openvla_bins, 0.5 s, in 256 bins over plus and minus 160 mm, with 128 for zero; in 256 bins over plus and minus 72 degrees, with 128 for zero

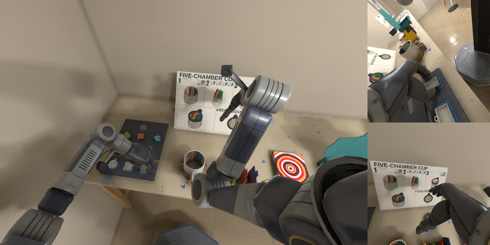R 166 -50 580, -31 43 85, 59 -61 53, 96, tips 15 -12 123, 21 106 124, 4 106 125, -13 107 122, -28 104 102. L -173 195 709, 0 63 78, -99 -12 10, 23, tips 15 -27 124, 24 -65 125, 6 -64 125, -10 -42 56, -22 -42 51. Base. Camera 1516, 0 -63 -78

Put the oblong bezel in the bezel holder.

128 128 128 128 128 128 255 128 128 128 128 128 128 128 128 128 128 128 128 128 128 128 128 132 134 128 130 130 22 128 128 128 128 128 128 128 128 128 128 128 128 128 128 128 128 128 128
